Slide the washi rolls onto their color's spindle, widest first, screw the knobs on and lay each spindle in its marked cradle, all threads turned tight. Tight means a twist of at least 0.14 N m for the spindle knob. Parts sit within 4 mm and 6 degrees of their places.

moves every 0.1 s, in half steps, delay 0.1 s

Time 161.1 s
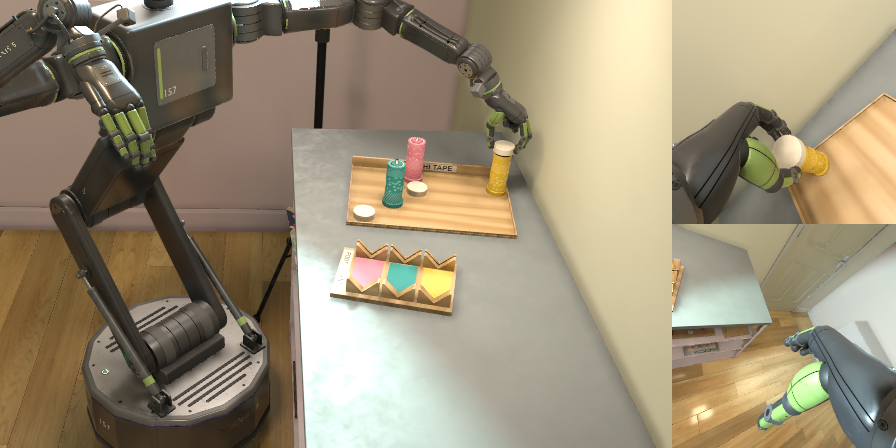C535 R421674546500600501575500433096t515488623i521606624m504606625r487607622l472604602e342671561 L614744688499600500404499528043t515484624i523426625m506425625r490458556l478458551e530679737

L499508502501566498500
L499508502500566498500e509540475
L501508504500564500500e510540455
Re500500500 L499508502500552500500e512528446
L499506502500528498500
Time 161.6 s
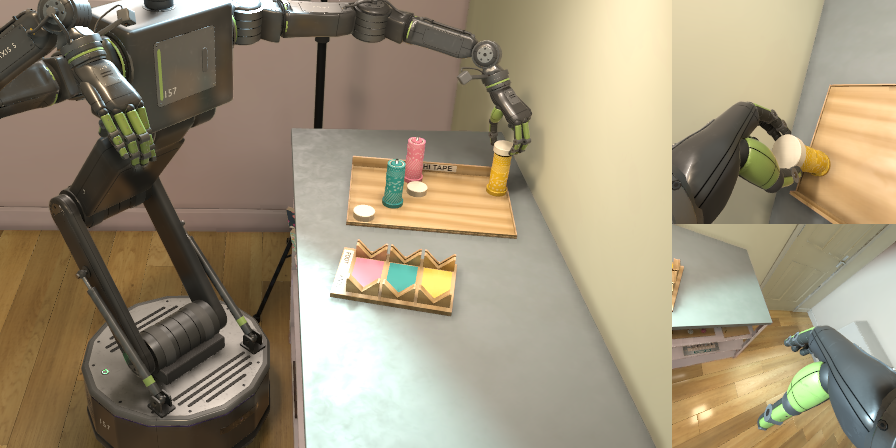C535 R421675546500600500575501433096t515488623i521606624m504606625r487607622l472604602e342672560 L614745688500600500437499578043t516483624i523426625m506425625r490458556l478458551e531687731

hold
hold
hold
hold
L499486502
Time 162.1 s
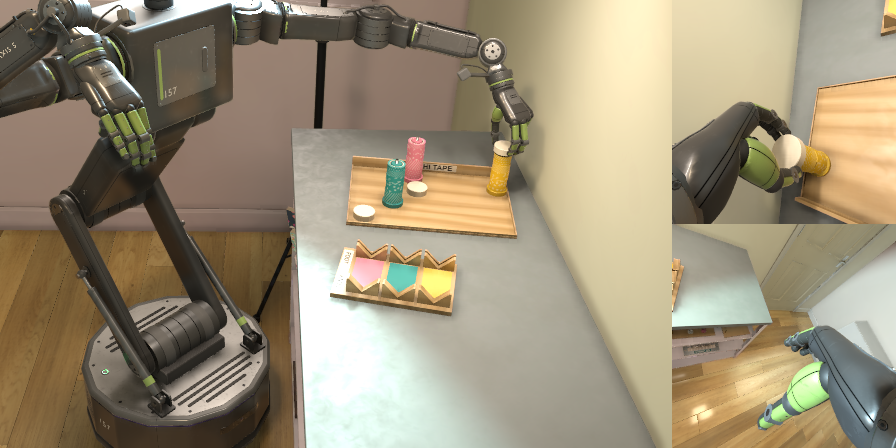C535 R421674546500600501575501433096t515488623i521606624m504606625r487607622l472604602e342671561 L614745688501600500447500585043t516483624i523426625m506425625r490458556l478458551e532688728

L499464502500498500500
L496442501498484500500
L490432500498470500500
L481428498500464500500
L471432492500464500500t500469492
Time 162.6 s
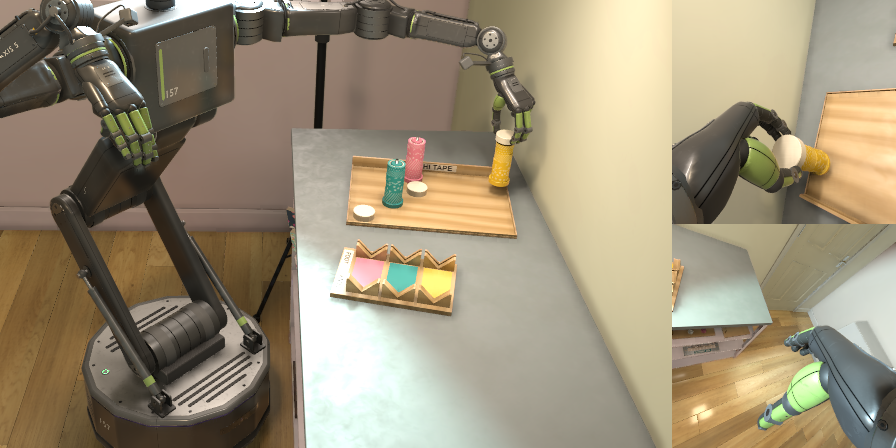C535 R421674546500600501575501433096t515488623i521606624m504606625r487607622l472604602e342671561 L614735688500600500438500578043t516484624i523426625m506425626r490458556l478458551e530683735

L459440483500464500500
L446446478500462500500e479474544
L431458475498462500500e479478542
L421468471499462502500
L417476468499464502500
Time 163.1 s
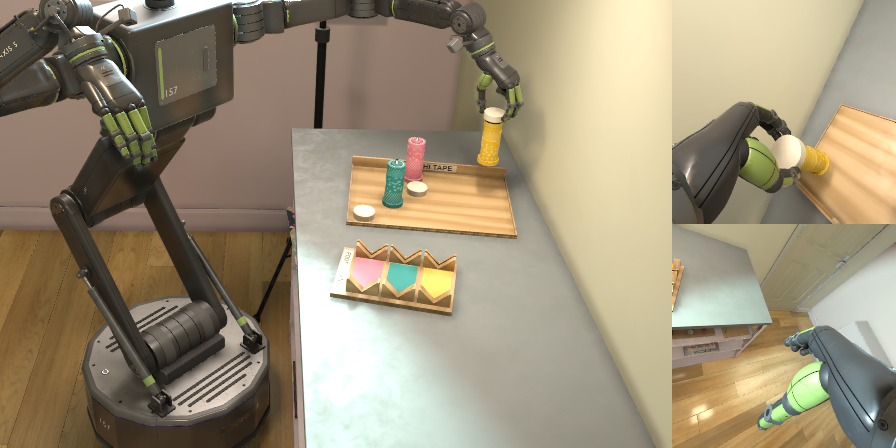C535 R421674546500600501575501433096t515488623i521606624m504606625r487607622l472604602e342671561 L600719683501600500413501549043t514483624i523426625m506425626r490458556l478458551e524676750

L415478469500464500500
L415482469500462502500
L417480468499462502500
L417480468499462502500
L417480468500464502500
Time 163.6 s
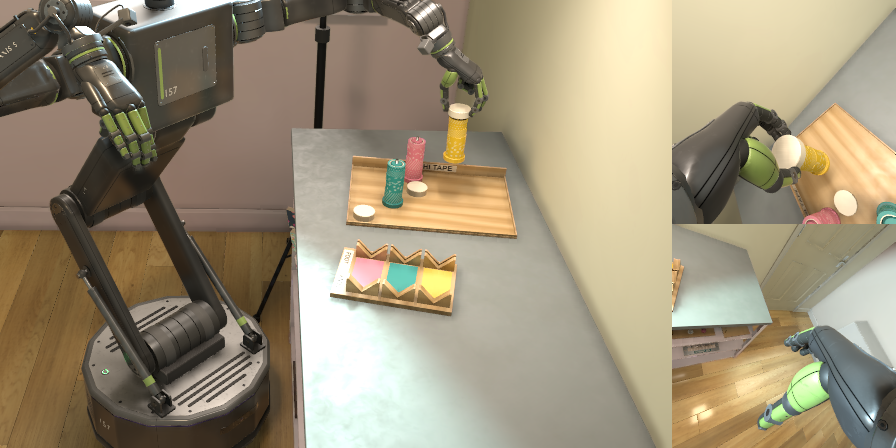C535 R421674546500600501575501433096t515488623i521606624m504606625r487607622l472604602e342671561 L580715675501600500402501520043t514483624i523426625m506425626r490458556l478458551e523675751

L415482469500464502500e518478461
L415482469500466502500
L415480469500480502500
L415480469
L415484471
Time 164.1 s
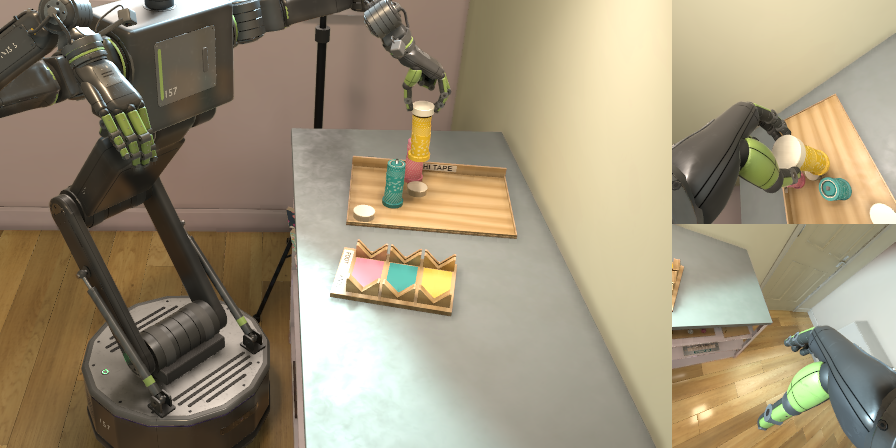C535 R421674546500600501575501433096t515488623i521606624m504606625r487607622l472604602e342671561 L555710666501600500400501490043t514483624i523426625m506425626r490458556l478458551e527670740

L415486471
L417502470e511478452
L421520471t503469492m501516495e509472453
L440546479e509490459
L462568486e509510469
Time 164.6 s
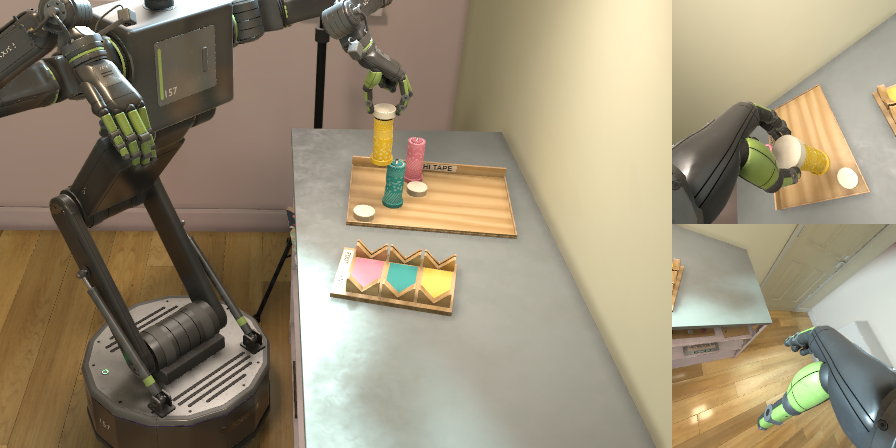C535 R421674546500600501575501433096t515488623i521606624m504606625r487607622l472604602e342671561 L535710659501600500400501490043t514483624i523426625m506424626r490458556l478458551e530665731

L483584496
L494584501
L499572502
L499552502
L499528502
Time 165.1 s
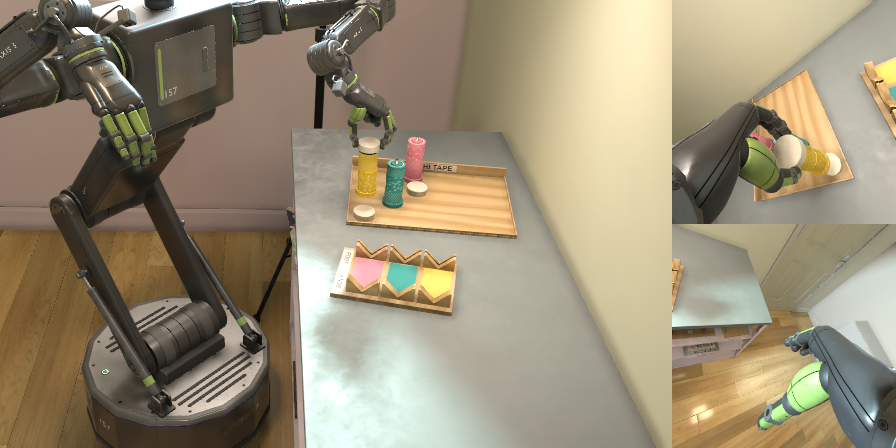C535 R421674546500600501575501433096t515488623i521606624m504606625r487607622l472604602e342671561 L530731657500600500400500491043t515484624i524426625m507424626r490458556l478458551e532672725

hold
hold
hold
L500496502500498500500
Lt504469492i498515496
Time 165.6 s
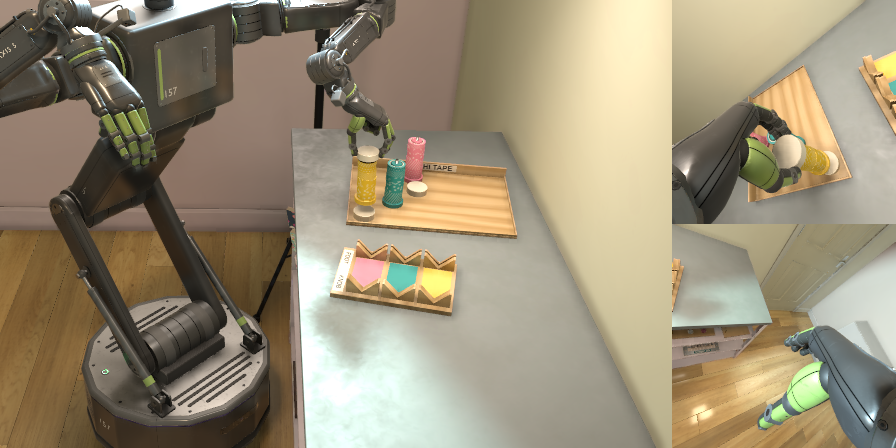C535 R421674546500600501575501433096t515488623i521606624m504606625r487607622l472604602e342671561 L530735657500600500400500491043t515484624i524426625m507424626r490458556l478458551e532674725

L499498502
hold
hold
hold
hold
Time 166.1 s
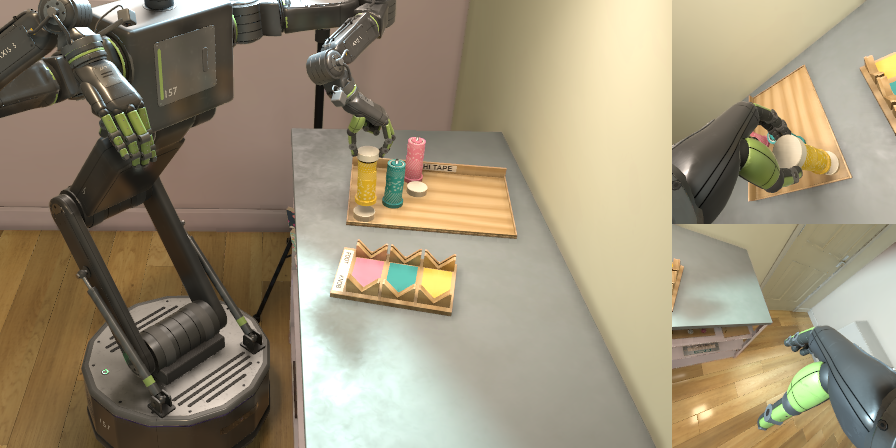C535 R421674546500600501575501433096t515488623i521606624m504606625r487607622l472604602e342671561 L530735657500600500401500490043t516484624i523426625m507425626r490458556l478458551e532674725

B502498505
B505492517
B509485532
B514478546
B518473557
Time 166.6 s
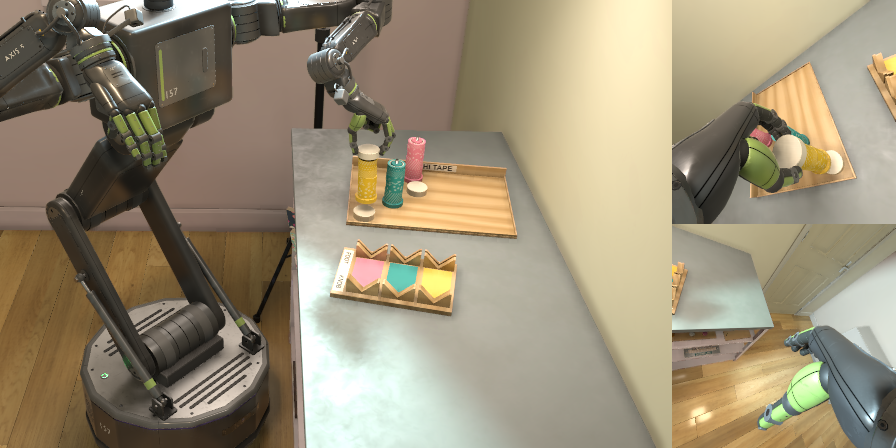C535 R429674543500600500579500438096t515488623i521606624m504606625r487607622l472604602e351671548 L530735661500600500401500483043t516484624i523426625m507425626r490458556l478458551e527674728

B521470566
B522468571
B522468572
B522469570
B521470566
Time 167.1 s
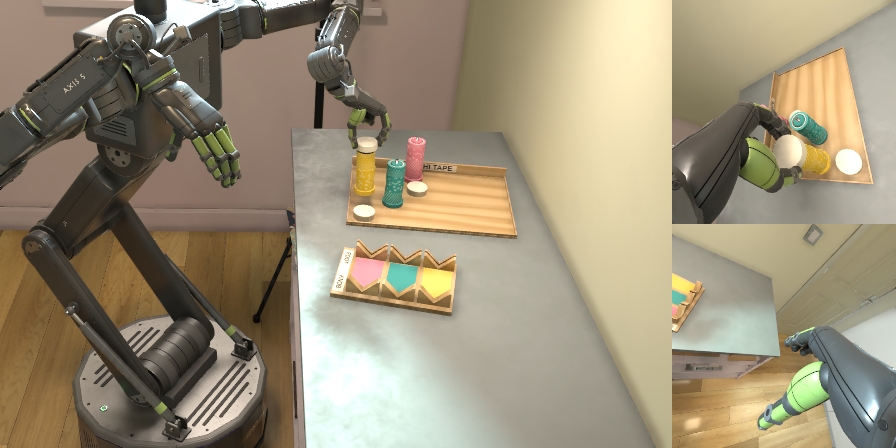C535 R457675531500600501591501458096t515488623i521606624m504606625r487607622l472604602e378671522 L529735669500600500408500461043t516484624i523426625m507425626r490458556l478458551e512674735

B518473558
B514478548
B510484536
B506491521
hold
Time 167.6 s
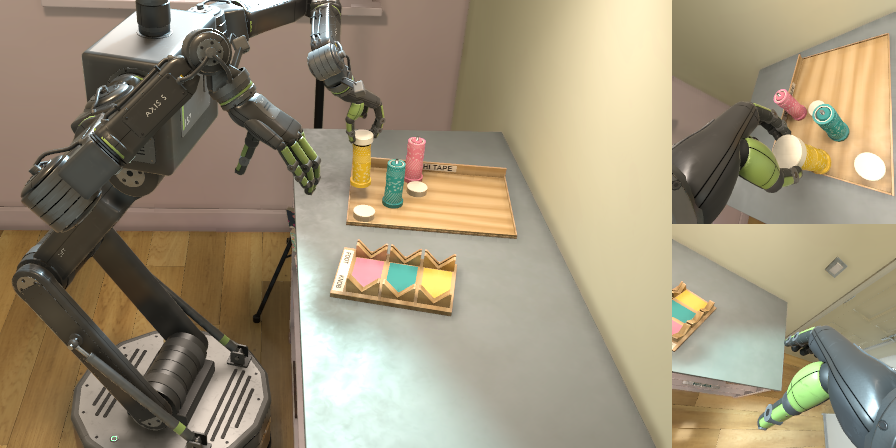C535 R485675527499600501597501477096t515488623i521606624m504606625r487607622l472604602e408671503 L527735677500600500418500443043t516484624i523426625m507425626r490458556l478458551e496674738

hold
hold
hold
Lt501469492i498515497
hold
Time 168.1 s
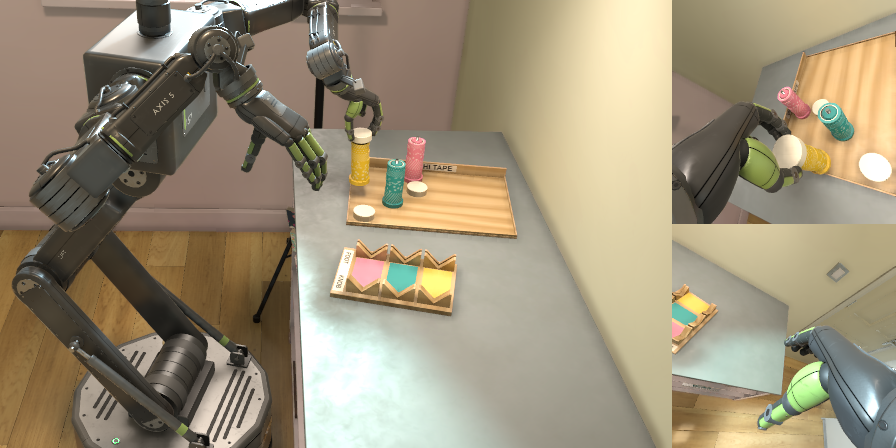C535 R486674528500600500598500479096t515488623i521606624m504606625r487607622l472604602e410671502 L527735678500600500418500442043t516484624i523426625m507425626r490458556l478458551e496674739

hold
hold
hold
hold
hold
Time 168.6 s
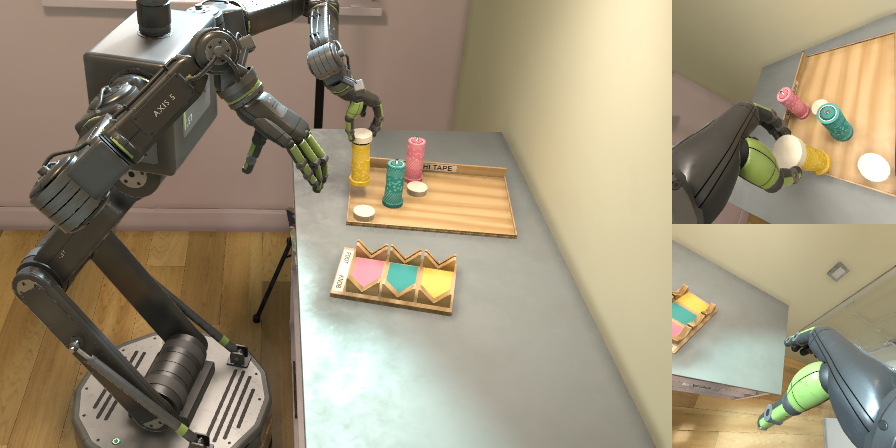C535 R486674528499600500598501479096t515488623i521606624m504606625r487607622l472604602e410671502 L527735678500600500418500442043t516484624i523426625m507425626r490458556l478458551e496674738

hold
hold
Ri499500500m500496500
Ri497500500m500476497r500484501l500495502
Ri496500500m501449480r500456492l502471507
Ri495500500m502445456r502438465l506442491
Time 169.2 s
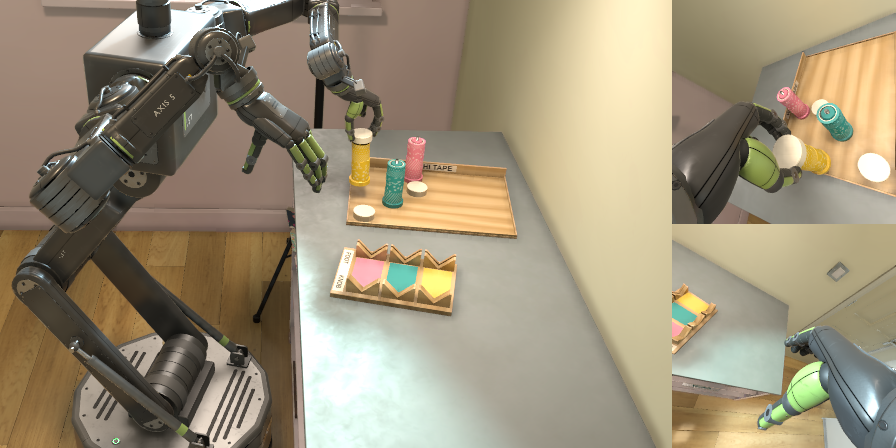C535 R486674528499600500598501479095t515488623i519606624m504590624r487597623l472600604e410671502 L527735678500600500418500442043t516484624i523426625m507425626r490458556l478458551e496674738

Rm502466457r503453448l507442463
Rm501488474r502479458l505467455
Rm501497492l501493467
Rm500499495l500500489
Rr500500498l500500495
